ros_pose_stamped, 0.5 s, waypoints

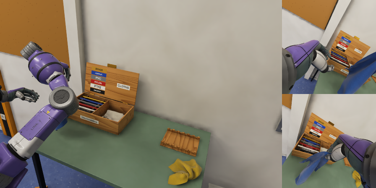R 568 -51 353, 13 -4 -99, 95 -27 14, 0, tips 15 41 125, 21 51 126, 4 47 125, -12 47 121. L 534 138 212, 44 -77 -46, -88 -46 -8, 29, tips 15 -25 124, 21 -70 125, 4 -69 125, -12 -68 122. Base. Camera -161 -771 787, 83 31 -46, 38 -92 6
right_pose: {position: {x: 0.5678, y: -0.0514, z: 0.3527}, orientation: {x: 0.796, y: 0.601, z: 0.040, w: 0.057}}
right_gripper: {position: 0.0000}
right_thumb: {thumb_x: 0.0153, thumb_y: 0.0407, thumb_z: 0.1246}
right_index: {index_x: 0.0211, index_y: 0.0511, index_z: 0.1259}
right_middle: {middle_x: 0.0040, middle_y: 0.0472, middle_z: 0.1253}
right_ring: {ring_x: -0.0124, ring_y: 0.0471, ring_z: 0.1215}
left_pose: {position: {x: 0.5344, y: 0.1385, z: 0.2119}, orientation: {x: 0.720, y: -0.461, z: 0.460, w: 0.239}}
left_gripper: {position: 0.0294}
left_thumb: {thumb_x: 0.0155, thumb_y: -0.0249, thumb_z: 0.1239}
left_index: {index_x: 0.0210, index_y: -0.0695, index_z: 0.1251}
left_middle: {middle_x: 0.0041, middle_y: -0.0690, middle_z: 0.1250}
left_ring: {ring_x: -0.0123, ring_y: -0.0684, ring_z: 0.1220}
base: {forward: 0.0000, left: 0.0000, turn_left: 0.000}

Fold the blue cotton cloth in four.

right_pose: {position: {x: 0.5680, y: -0.0516, z: 0.3525}, orientation: {x: 0.796, y: 0.601, z: 0.040, w: 0.057}}
right_thumb: {thumb_x: 0.0163, thumb_y: 0.0540, thumb_z: 0.1199}
right_index: {index_x: 0.0205, index_y: 0.0419, index_z: 0.1221}
right_middle: {middle_x: 0.0044, middle_y: 0.0437, middle_z: 0.1236}
right_ring: {ring_x: -0.0124, ring_y: 0.0470, ring_z: 0.1215}
left_pose: {position: {x: 0.5537, y: 0.0664, z: 0.1942}, orientation: {x: 0.697, y: -0.418, z: 0.562, w: 0.151}}
left_gripper: {position: 0.0241}
left_thumb: {thumb_x: 0.0154, thumb_y: -0.0266, thumb_z: 0.1239}
left_index: {index_x: 0.0210, index_y: -0.0670, index_z: 0.1251}
left_middle: {middle_x: 0.0041, middle_y: -0.0676, middle_z: 0.1255}
left_ring: {ring_x: -0.0124, ring_y: -0.0682, ring_z: 0.1220}
base: {forward: 0.0000, left: 0.0001, turn_left: 0.000}
